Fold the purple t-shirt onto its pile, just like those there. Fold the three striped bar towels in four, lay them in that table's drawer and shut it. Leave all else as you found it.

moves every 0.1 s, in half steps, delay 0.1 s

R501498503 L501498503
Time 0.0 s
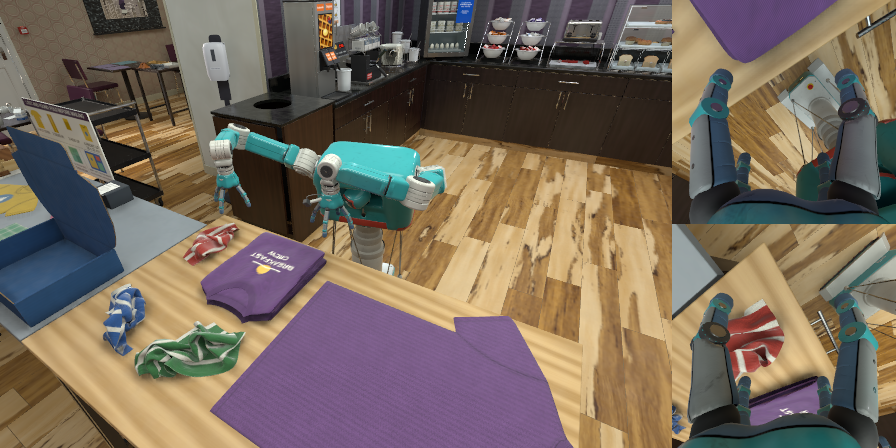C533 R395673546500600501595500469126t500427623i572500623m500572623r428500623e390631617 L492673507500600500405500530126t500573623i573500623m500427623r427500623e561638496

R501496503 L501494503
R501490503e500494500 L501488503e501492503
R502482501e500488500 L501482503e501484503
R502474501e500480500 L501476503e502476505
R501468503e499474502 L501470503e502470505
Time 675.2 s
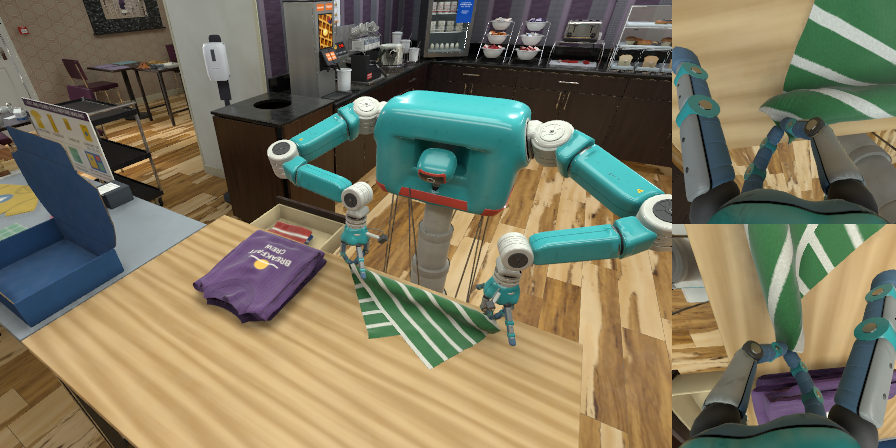C533 R510676456496599489403494477000t500496621i596500608m500509622r405500610e457613508 L601686409499600499400499491000t500504622i595500609m500491622r404500608e669609402

R503502505 L501506506
hold
hold
hold
Lt500516502m500491501
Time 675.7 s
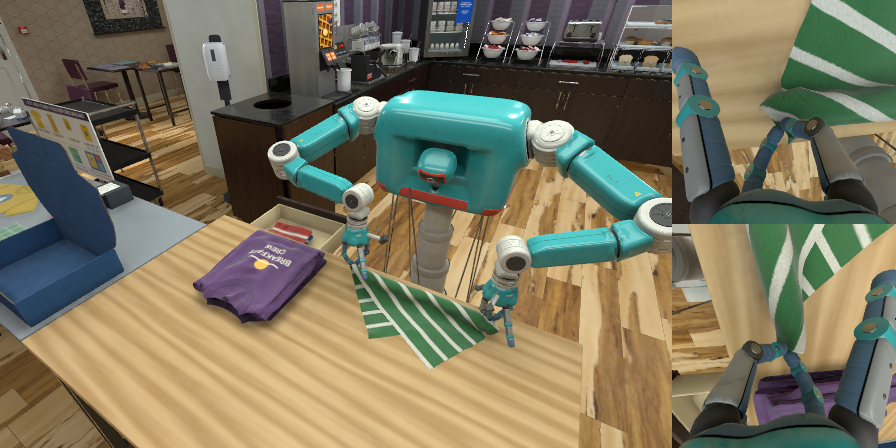C533 R511676457496599490403494476000t500496621i596500608m500509622r405500610e457613508 L601688410500600500401500490000t500504622i595500609m500491622r404500608e669610402

Lt500521501m500486501
Lt500519501
Lt500506500m500493501
Lt500498500m500499500
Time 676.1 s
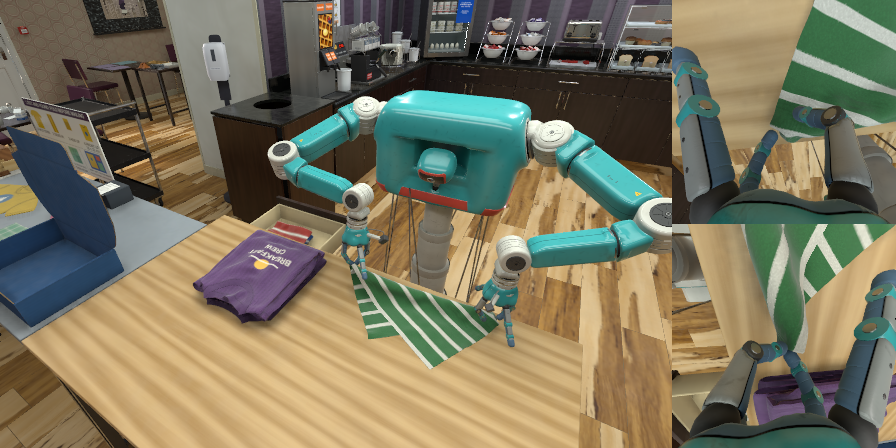C533 R511676457496599490403494476000t500496621i596500608m500509622r405500610e457613508 L601688410500600500401500490032t500524623i595500609m500479623r404500608e669610402

hold
hold
Lm500501500
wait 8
L505480497500496500500
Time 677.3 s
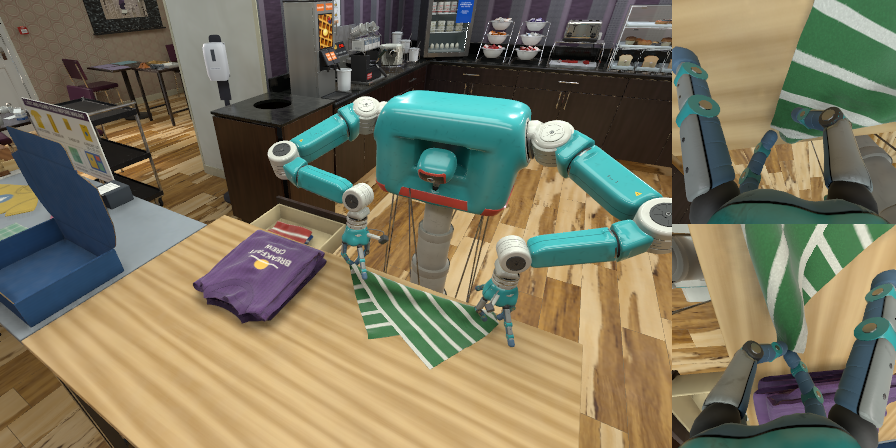C533 R511676457496599489403494476000t500496621i596500608m500509622r405500610e457613508 L601688410500600500401500490027t500520623i595500609m500480623r404500608e669610402

L508462493500490500500
L506456490500484500500
L502458487502480499500
L489466486502474499500
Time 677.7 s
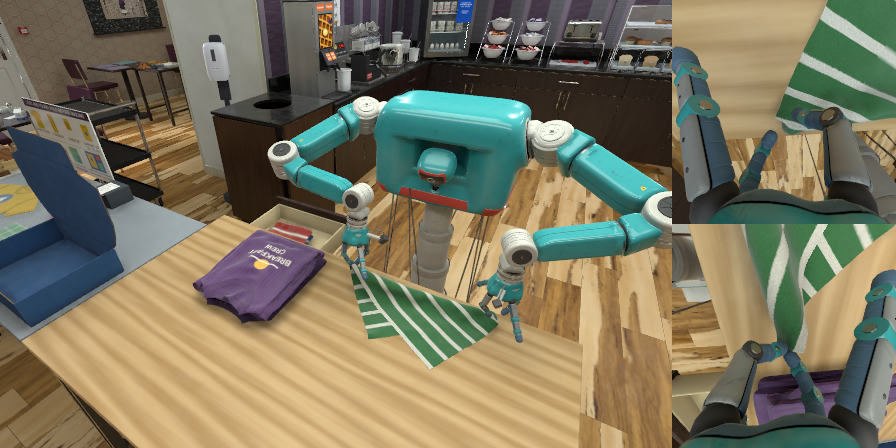C533 R511676457496599489403494476000t500496621i596500608m500509622r405500610e457613508 L602680408500600500402500479027t500520623i595500609m500480623r404500608e671605402

L478474483500468500500
L470480481500466500500
L464484479500464500500
L458488476500464500500
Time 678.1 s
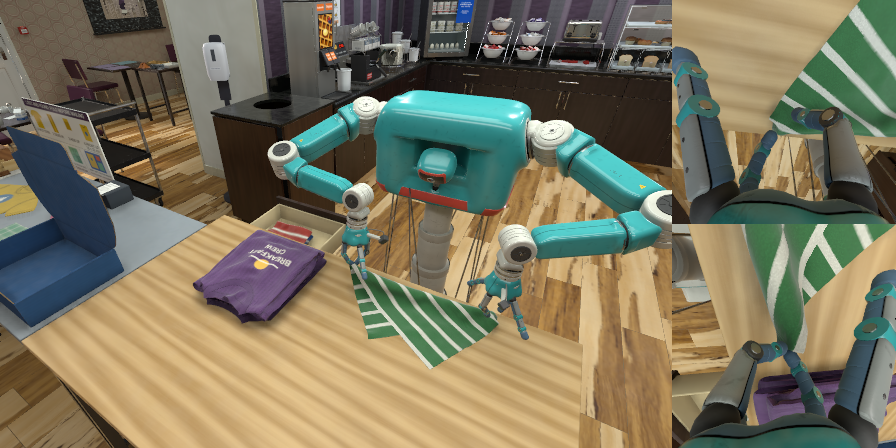C533 R511676457496599489403494476000t500496621i596500608m500509622r405500610e457613508 L596675403500600500411500455027t500520623i595500609m500480623r404500608e666605400

L453490476500466500500
L453492476500466500500
L452496477500468500500
L449500477500470500500
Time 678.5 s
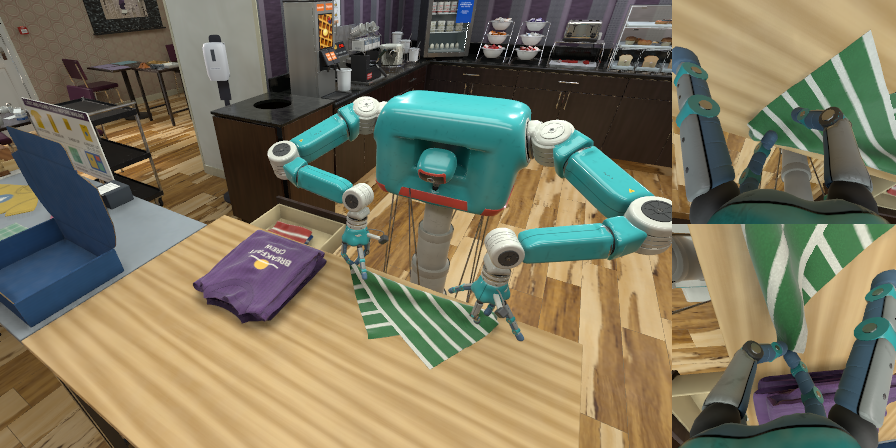C533 R511676457496599489403494476000t500496621i596500608m500509622r405500610e457613508 L585674398500600501425500434027t500520623i595500609m500480623r404500608e657608399

L445504477499472498500
L439508476497474499500
R501498502 L437512477498474501500
L438516478500472500500
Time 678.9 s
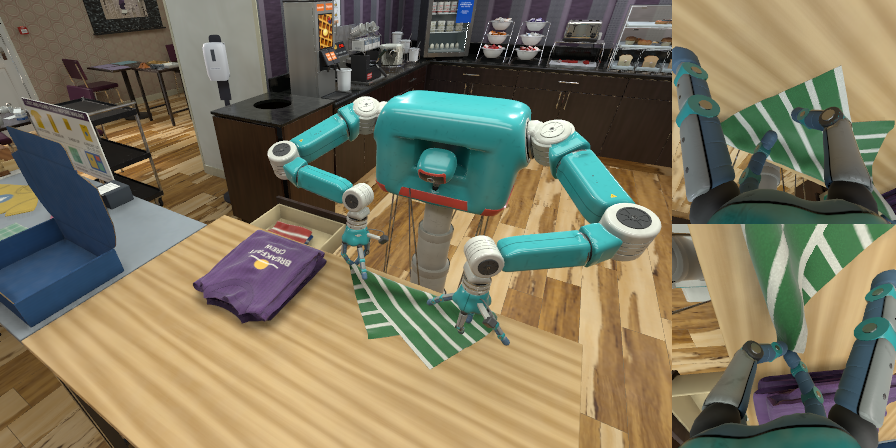C533 R511676457496599489403494476000t500496621i596500608m500509622r405500610e457613508 L572677392500600500440500420027t500520623i595500609m500480623r404500608e644611398

L441518479500472500500
L446520483498474501500
L454524485498474501500
L466528490498476501500
